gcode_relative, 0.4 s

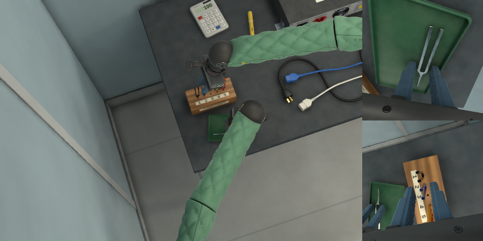R 836 -404 139, 24 23 -94, 69 -72 0, 24. L 701 -324 20, 30 16 -94, -46 89 0, 23. Camera 475 179 1757, 22 -26 -94, -89 -45 -8

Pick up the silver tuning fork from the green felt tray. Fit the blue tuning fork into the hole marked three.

T1 G91 G1 X0.0 Y0.1 Z0.0
T2 G91 G1 X-1.0 Y1.6 Z1.3
